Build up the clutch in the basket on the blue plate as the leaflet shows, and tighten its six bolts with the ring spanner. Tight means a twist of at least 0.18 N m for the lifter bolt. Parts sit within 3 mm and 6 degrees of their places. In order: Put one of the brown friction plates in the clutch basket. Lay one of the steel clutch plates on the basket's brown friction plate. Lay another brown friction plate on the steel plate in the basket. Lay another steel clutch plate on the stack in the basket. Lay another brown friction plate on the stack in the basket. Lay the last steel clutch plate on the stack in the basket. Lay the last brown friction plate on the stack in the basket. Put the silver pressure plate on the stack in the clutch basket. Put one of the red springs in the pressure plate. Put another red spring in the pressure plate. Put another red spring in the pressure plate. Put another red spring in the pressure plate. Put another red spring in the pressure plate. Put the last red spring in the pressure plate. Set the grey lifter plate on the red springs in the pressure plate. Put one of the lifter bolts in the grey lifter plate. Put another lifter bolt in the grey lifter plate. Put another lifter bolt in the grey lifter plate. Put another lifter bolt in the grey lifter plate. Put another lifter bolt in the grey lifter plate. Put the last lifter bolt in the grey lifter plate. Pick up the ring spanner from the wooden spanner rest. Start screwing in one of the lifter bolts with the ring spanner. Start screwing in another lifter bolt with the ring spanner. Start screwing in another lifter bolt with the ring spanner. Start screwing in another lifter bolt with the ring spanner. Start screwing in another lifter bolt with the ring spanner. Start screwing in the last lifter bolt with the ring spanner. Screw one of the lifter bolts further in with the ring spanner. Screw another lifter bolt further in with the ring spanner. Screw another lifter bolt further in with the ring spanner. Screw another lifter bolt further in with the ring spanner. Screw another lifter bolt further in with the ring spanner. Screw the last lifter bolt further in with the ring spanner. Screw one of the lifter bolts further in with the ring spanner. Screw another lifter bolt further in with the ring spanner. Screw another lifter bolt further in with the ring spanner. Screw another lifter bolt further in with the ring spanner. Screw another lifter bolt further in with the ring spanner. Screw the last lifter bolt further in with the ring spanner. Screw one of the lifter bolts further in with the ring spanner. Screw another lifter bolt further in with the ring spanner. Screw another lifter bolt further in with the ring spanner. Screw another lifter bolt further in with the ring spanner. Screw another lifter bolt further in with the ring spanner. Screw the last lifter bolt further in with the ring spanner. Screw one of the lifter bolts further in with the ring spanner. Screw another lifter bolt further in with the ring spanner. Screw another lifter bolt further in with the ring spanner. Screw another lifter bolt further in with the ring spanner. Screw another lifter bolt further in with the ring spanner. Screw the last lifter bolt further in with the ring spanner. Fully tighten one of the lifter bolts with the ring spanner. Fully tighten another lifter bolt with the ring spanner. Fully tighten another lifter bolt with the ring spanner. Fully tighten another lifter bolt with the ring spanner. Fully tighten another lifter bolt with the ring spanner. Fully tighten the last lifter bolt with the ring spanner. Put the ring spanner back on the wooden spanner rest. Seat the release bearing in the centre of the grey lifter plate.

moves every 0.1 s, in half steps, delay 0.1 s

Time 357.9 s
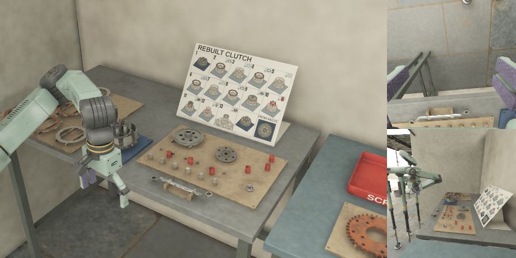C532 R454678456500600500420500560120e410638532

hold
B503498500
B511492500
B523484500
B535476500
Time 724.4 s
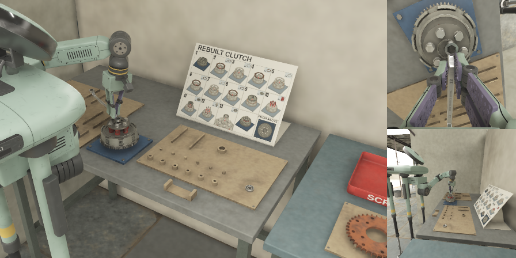C532 R440679565485599497437488424010e363637547

R488500490501384502500e484506490
R490500489501382502500e481504485
R497500486500382500500e478506484
R503498487500382500500e477504482
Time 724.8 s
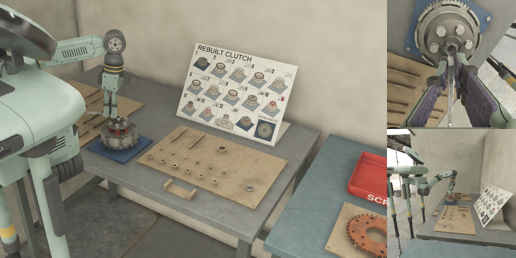C532 R438679563492599487514488402010e359638544

R508498489500384500500e480510488
R511500490500384500500e481514489
R517500494500382500500e482502482
R519498497498384501500e486496482
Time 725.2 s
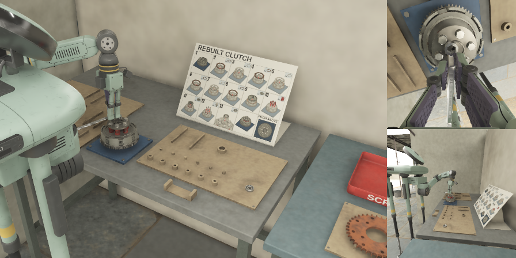C532 R440679561503599485576488436010e356639542

R523498502498382501500e489498488
R523500506500386500500e494498492
R526500511498386505500e504494503
R527498518497386511500e523502527
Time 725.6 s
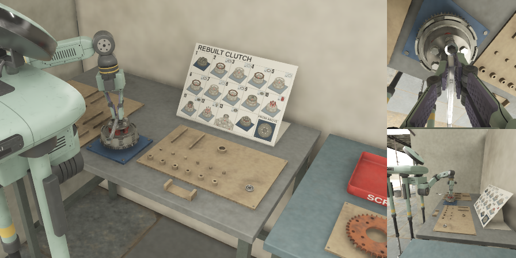C532 R445679562513599493597489522010e354638539

R529498521493382513500e534496532
R525500523489382513500e534496532
R518502522488400511500e532504531
R510502520487424509500e523498519
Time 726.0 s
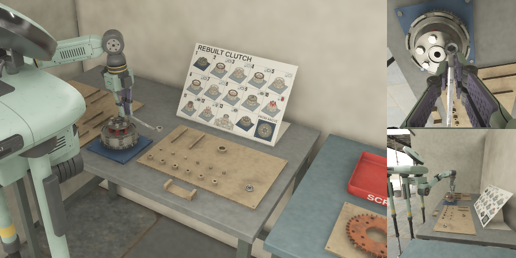C532 R450679567508600495552500585010e361638545

R505504513489454505500e513494507
R500504504496480500500
R498506496
R496504493504500498500
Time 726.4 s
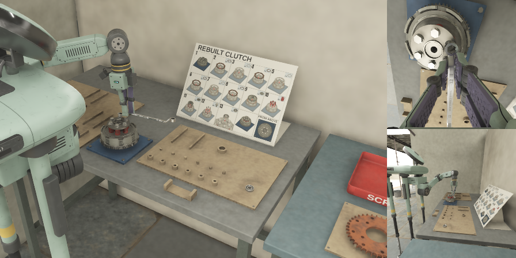C532 R451680568507599492533505594010e362637546

R497502490515500494500
R497504490528500488500
R498500492526500489500
R500500496511500495500
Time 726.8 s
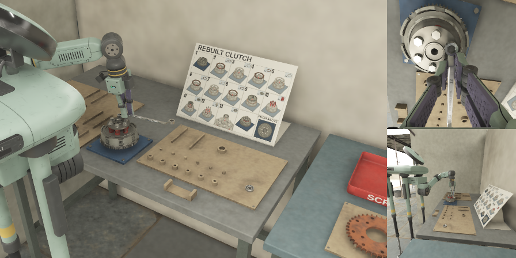C532 R450681567512599506533490594010e358637542

hold
hold
R495500494499524498500
R490500489499554498500
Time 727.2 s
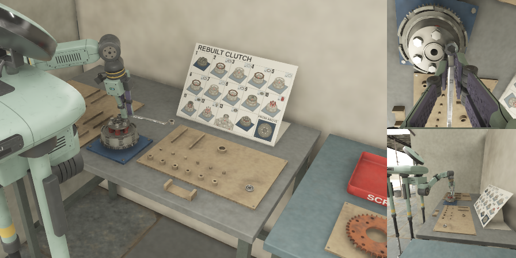C532 R450681567513599508534488593010e356637541

R484502486499586498500
R477502487498608501500e498578535
R475502490498618501500
R473500496499616503500e507542523
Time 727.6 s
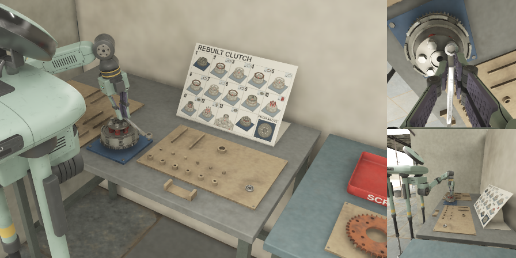C532 R447681564517599499583487555010e354649545

R474500502501618502500e505504506
R475500508501616502500e504474495
R476500515503618501500e509456491
R480500517503618501500e513456495
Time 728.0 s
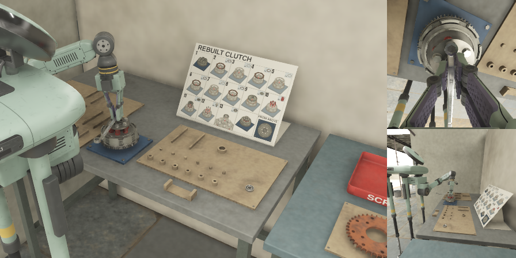C532 R442681564510599486596487475010e355653547

R484500522503620501500e520462503
R489500526503622501500e524466508
R494500528502622499500e526466507
R501500529502624499500e528466506
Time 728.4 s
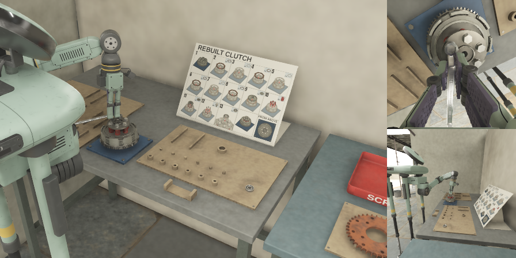C532 R438681568494599484533487406010e360644548

R507500528502622499500e528476510
R514500527503624496500e526482511
R518500522501624497500e522488511
R523500519501622497500e519494511
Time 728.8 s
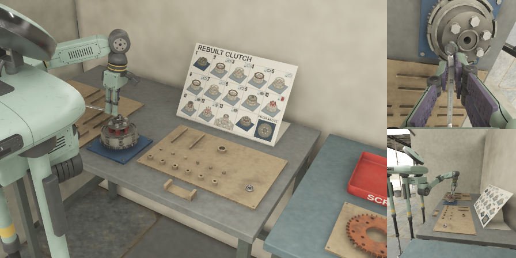C532 R439681573485599492459487410010e364641550

R529500512501622497500e514500511
R530500507501622497500e508504507
R531500500499626498500e502506504
R530500493498626496500e496512502
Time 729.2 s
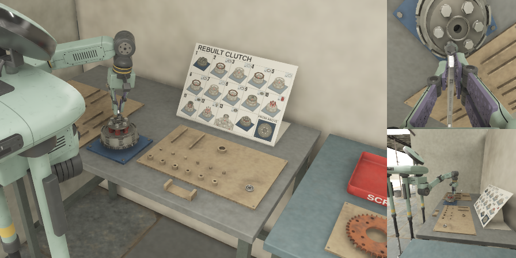C532 R443681576484598508405487473010e367640551

R528500488496624497500e488514499
R525500483496622497500e485516497
R520500483497606499500e488528504
R513500486497580499500e494534510
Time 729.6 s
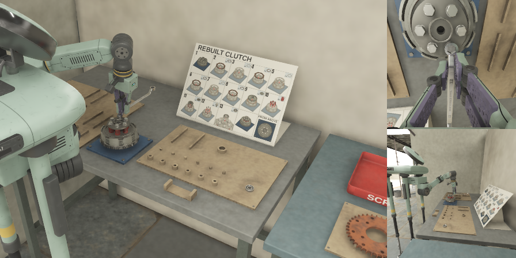C532 R448681574495599516418487556010e365642551

R509494491497546499500
R503484496497514499500
R498484501500480500500
R493490504500456500500
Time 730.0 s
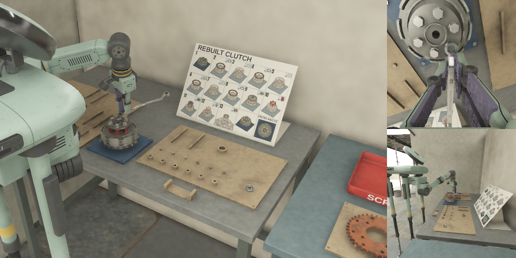C532 R450679573500599516436488576010e364647552

R484498504500426500500
R477500503500400500500
R471498501502382499500e501454475
R469498496502380499500e500478487
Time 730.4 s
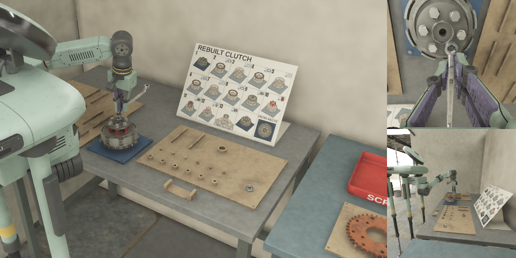C532 R446679574491599513405487528010e365639549

R469500491500378500500e497496495
R469500487499378498500e493502495
R471500479500380500500e486506491
R473498473500380500500e481508489
